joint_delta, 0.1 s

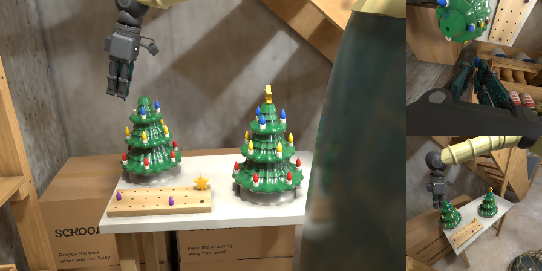R joints 118 10 59 69 -51 -61 -11, 915 109 294, 16 26 -95, -85 53 0, 11. Torso joints 619. Base. Camera -21 276 504, 85 -37 -36, -42 -91 -6

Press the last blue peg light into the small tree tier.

R483487490428505483495489
